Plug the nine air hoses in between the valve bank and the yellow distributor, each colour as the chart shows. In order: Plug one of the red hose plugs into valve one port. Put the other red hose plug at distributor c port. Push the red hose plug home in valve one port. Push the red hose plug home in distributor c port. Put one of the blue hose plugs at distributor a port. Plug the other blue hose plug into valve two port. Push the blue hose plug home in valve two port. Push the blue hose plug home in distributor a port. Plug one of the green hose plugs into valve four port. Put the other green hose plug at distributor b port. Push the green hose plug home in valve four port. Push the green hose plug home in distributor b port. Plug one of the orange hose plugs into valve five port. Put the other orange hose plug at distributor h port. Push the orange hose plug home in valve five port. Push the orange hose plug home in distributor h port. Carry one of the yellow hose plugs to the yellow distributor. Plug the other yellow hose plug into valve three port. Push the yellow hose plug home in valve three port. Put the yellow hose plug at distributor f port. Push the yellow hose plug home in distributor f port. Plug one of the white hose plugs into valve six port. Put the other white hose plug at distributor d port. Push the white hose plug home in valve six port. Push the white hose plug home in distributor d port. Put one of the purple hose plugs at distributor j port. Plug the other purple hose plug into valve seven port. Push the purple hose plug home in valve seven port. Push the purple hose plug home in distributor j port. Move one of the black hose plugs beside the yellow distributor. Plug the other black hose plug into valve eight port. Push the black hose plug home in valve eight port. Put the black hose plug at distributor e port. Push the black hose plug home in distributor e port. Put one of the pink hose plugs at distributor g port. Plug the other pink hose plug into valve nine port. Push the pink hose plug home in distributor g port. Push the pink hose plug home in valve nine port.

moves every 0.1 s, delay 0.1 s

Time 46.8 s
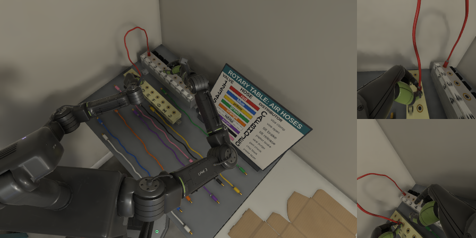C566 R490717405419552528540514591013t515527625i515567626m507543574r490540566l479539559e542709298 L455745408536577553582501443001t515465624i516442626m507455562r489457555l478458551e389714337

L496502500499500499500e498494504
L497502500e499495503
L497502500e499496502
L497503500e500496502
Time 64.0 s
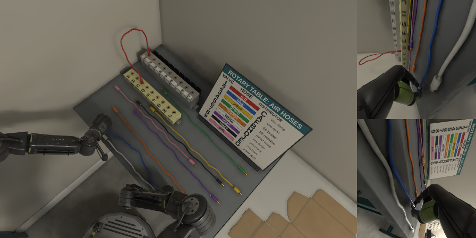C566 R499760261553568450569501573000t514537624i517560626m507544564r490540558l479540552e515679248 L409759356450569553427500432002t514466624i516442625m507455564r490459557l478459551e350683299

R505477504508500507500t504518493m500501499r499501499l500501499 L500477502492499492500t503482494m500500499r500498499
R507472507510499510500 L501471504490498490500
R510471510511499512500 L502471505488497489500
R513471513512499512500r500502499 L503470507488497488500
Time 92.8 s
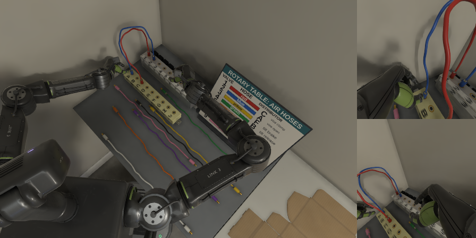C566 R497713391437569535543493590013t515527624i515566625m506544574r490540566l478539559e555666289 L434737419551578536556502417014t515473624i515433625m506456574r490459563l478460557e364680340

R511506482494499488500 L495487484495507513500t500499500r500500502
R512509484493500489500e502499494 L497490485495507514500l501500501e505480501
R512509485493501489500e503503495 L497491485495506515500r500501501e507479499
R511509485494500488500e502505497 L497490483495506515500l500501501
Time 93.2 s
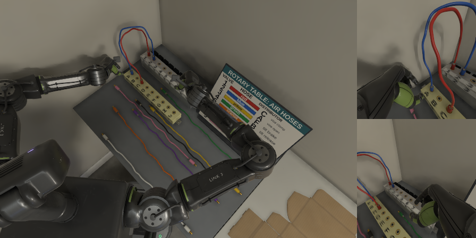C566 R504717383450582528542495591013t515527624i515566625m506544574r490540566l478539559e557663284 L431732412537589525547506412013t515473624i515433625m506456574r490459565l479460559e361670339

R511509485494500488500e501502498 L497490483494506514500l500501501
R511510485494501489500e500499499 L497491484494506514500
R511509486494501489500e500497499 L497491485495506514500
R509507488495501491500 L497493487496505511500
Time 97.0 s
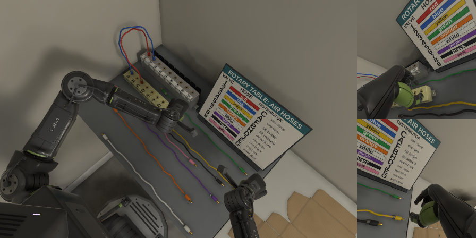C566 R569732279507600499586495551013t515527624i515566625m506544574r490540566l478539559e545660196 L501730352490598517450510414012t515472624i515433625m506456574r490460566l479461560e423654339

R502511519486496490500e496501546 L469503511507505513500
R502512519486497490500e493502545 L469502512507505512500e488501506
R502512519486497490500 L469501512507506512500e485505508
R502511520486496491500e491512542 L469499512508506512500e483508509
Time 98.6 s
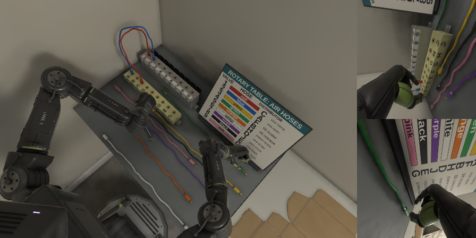C566 R575756303549568445574500567013t515527624i515566625m506544574r490540566l478539559e528685244 L461735369451568554426501433012t515472624i515434625m506456574r490460566l479461560e401665348

hold
hold
R501499498 L501499499500500501500
R502499497 L501499498
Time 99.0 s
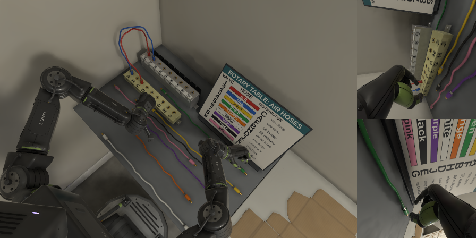C566 R575756303549568446574500567013t515527624i515566625m506544574r490540566l478539559e528685244 L461735369451568554426500433012t515472624i515434625m506456574r490460566l479461560e401665348

hold
hold
hold
R499507493e502510496
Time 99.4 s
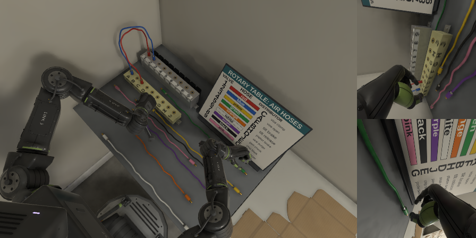C566 R575756303549568446574500567013t515527624i515566625m506544574r490540566l478539559e528685244 L461735369451568554426500433012t515472624i515434625m506456574r490460566l479461560e402665348

R500514488500501499500t501505499i501495499m500500499e503516492
R500515489t500501500i500499500m500499500
R500511495501501500500t501506499i501495499m500500499r500500499
R500508499t500509498i501491498m500500497r500500497l501501498
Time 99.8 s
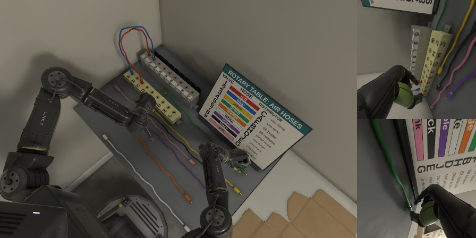C566 R575761300549568445575500566009t515530624i515564625m506544574r490540566l478539559e529690242 L461735369451568554426500433012t515472624i515434625m506456574r490460566l479461560e402665348

R500504500t500502500i500499500m499500500r499500500l500501500
R499502499t500496501i499504501m500500502r500500501l500500501
Rt500494501i499506501m500500502r500500502
Rt501494501i499506501m500500501
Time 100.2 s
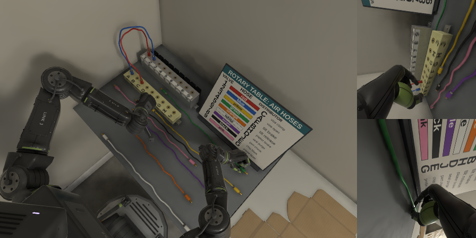C566 R575763300549568445575499566006t514532624i516561624m506543574r490540565l478539559e528692242 L461735369451568554426500433012t515472624i515434625m506456574r490460566l479461560e402665348

Ri499506501
Rt501504500i500500501
R500501498t501505500i500498501
Rt501506500i500497501
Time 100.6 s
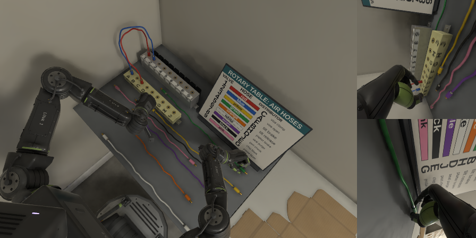C566 R575763300549568445575499566009t514529624i515563625m506543574r490540566l478539560e528692242 L461735369451568554426500433012t515472624i515434625m506456574r490460566l479461560e402665348

R500501497t501505500i501495500
R500501497t501504500i501494500
Rt500504500i501493499
R499501497t501506498i501491497
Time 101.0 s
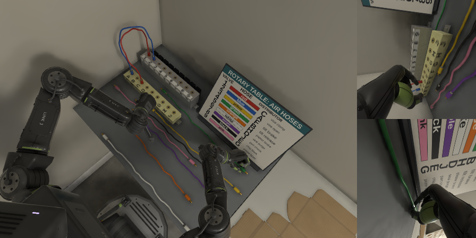C566 R575763300549568446575499566003t515534625i515561627m506543574r490540566l478539560e528691242 L461735369451568554426500433012t515472624i515434625m506456574r490460566l479461560e402665348

R498499498t502521492i504478491m500500497r500500498l501501498
R497496499t505533484i507466482r500500497
R497492500t505534482i507466481m500500497l501500497
R498490501t503526488i505473487m500500497r500500497l501500497
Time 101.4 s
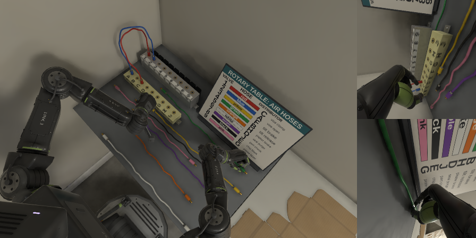C566 R575762300549568445575499566000t515536624i516559626m506544572r490540564l479540558e529691242 L461735369451568554426500433012t515472624i515434625m506456574r490460566l479461560e402665348

R499493500t502517493i503481492m500500497r500500497
Rt502516494i503482493m500500497r500500497l500500498
Rm500500497r500500497l500500498
Rm500500497l500500498
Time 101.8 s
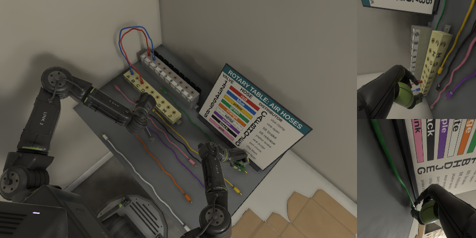C566 R574760301549568445575500566001t515535624i516559626m506544569r490540561l479540555e529690242 L461735369451568554426500433012t515472624i515434625m506456574r490460566l479461560e402665348

Rm500500497r500501497l500501498
L501499499
R504498492m500500497l500501498 L510500496
R511498483 L523502493
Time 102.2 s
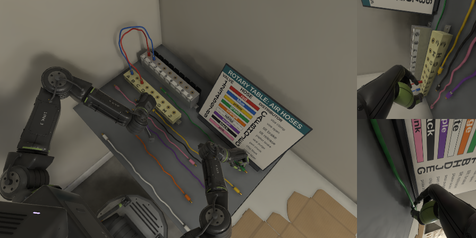C566 R574760300549568445575500566001t515535624i517559626m506544565r490541557l479540552e530689241 L462735369451568554426500433012t515472624i515434625m506456574r490460566l479461560e403666348

R519499473m500501498r499501499l500501499 L537503490
R524500467 L547504488e544507487
R526500464 L550505487e547510483
R525499464t503517494r500502499 L550505487501501499500e545511480
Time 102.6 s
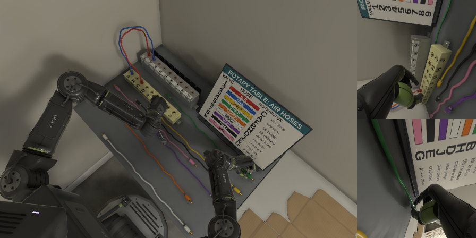C566 R584760289549568445575499566001t515535624i517559626m506545563r490542557l478541551e537687230 L479738365450568554426499433012t515472624i515434625m506456574r490460566l479461560e422669343

R524498465e513494474 L549505488
R524498466e510493475 L549504488
R524498466 L549505488
R524498466 L549506489
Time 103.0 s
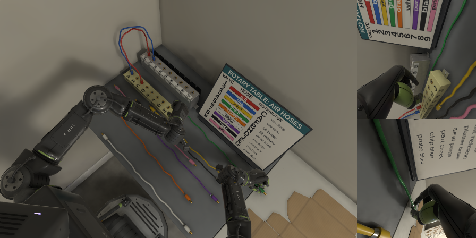C566 R594760275549568445575500566001t515535624i517559626m506545563r490543556l478542551e542685220 L499740361451568554426500433012t515472624i515434625m506456574r490460566l479461560e436673335

R523500465 L542516490501502499500
R523498466 L533523492e526538467
R519497472e504497482 L518527496e513541476
R513497480 L503527500e504533486
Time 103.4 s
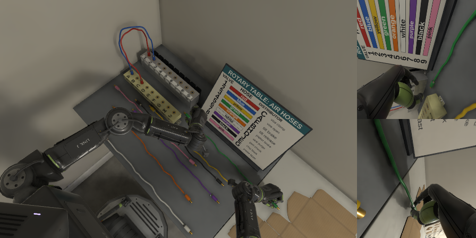C566 R607760258548568445575500566001t515535624i517559626m506545563r490543556l478542551e545683206 L519749356451568554425500433012t515472624i515434625m506456574r490460566l479461560e452689318

R507497490 L497516502e501518493
L497506501
R499499499
hold
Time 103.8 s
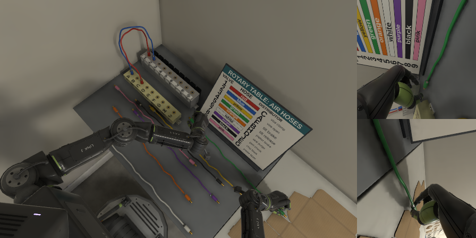C566 R610760255548568445575500566001t515535624i517559626m506545563r490543556l478542551e546683204 L519756356452568555425500434012t515472624i515434625m506456574r490460566l479461560e452694316

hold
hold
R497498500
L497498501
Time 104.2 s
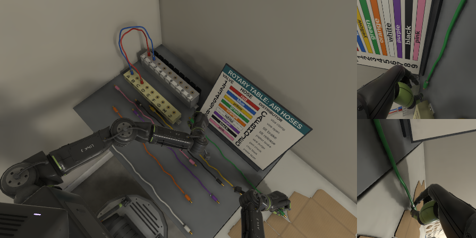C566 R610760254548568445575500566001t515535624i517559626m506545563r490543556l478542551e546683204 L520756356452568555425500434012t515472624i515434625m506456574r490460566l479461560e452694317

hold
hold
R498498500
hold
L500501499i500501500
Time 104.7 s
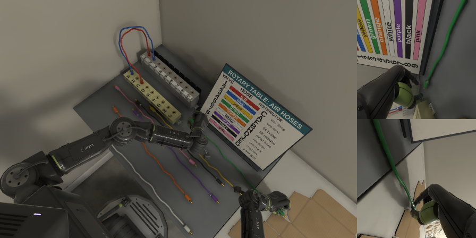C566 R609760255548568445575500566001t515535624i517559626m506545563r490543556l478542551e546682204 L519755356452568555425500434012t515472624i515434625m506456574r490460566l479461560e452694317

L505507499500501500500t501493499i501507498m500500499r500499499l500500499
L507512499500502500500t500499500i500502500m501500500r500499500l501500500e507518482
L503512499t501492498i501508498m500500498r500500499l501500499e504518485
L499510500t500501500i500499500m500500501r500500501l501500500e503512489
